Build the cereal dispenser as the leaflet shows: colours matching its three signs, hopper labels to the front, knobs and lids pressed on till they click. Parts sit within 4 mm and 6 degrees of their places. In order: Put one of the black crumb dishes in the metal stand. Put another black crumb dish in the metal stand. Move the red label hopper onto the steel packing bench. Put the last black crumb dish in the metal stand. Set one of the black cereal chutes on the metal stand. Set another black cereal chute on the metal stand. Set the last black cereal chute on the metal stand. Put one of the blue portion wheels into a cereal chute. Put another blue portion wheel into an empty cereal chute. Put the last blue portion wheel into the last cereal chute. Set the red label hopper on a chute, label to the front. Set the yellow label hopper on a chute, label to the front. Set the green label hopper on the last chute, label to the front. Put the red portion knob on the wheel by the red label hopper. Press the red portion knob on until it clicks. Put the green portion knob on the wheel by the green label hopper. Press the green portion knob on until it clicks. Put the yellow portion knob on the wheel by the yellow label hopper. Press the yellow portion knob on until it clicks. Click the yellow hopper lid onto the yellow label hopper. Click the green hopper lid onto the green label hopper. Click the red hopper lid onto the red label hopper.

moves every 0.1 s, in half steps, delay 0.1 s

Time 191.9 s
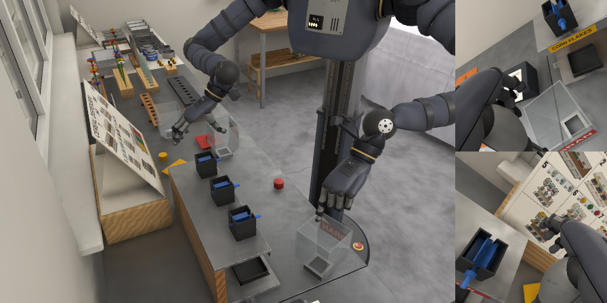C534 R468639481499600500407499464096t514465607i521629608m504626610r487619611l469608599e463597566 L553646408500600500579500561065t515507624i515398625m506457574r490460566l479461560e651579430

Rt501499499r501512494l501514488
R498500505t501503504i500494505m500497504r500500502l503499501
R487502530t500510509m500490509r500498503
R474502561i500494505m500493506r500495504l501499502
R459502592500502500500t500504503i500494504m500495504r500496504l501498502
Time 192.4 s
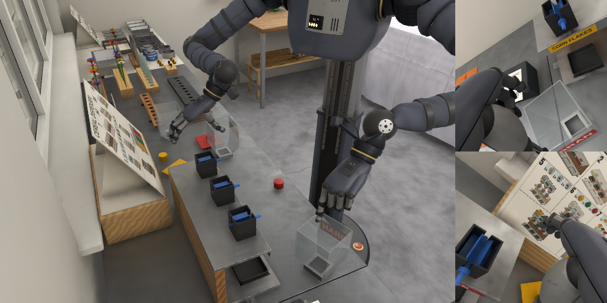C534 R465639487498600500407498464096t515471613i521624612m504622615r488625610l471619590e462595573 L554646408500600500579500561065t515507624i515398625m506457574r490460566l479461560e651579430

R451502609i500495503m500498501r500496504l501498502
R449502614t500499500m500498502e487424619
R450502616500502500500t500501501i500499501r500498501l500499501e493408614
R451502613t500501500i500501500m501500500e501396607
R451500613t500502501i500498501m500498500
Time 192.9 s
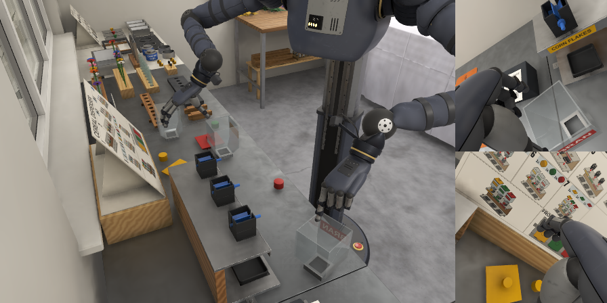C534 R452640517498600500406498466096t515473615i521620615m504620617r488620613l472617592e459574603 L553646408500600500579500561065t515507624i515398625m506457574r490460566l479461560e651579430

R450502616502502499500i500499500m500499500
R448502616m499500500
R448502616i500501500m500501500
R449502614499502498500
R449504614
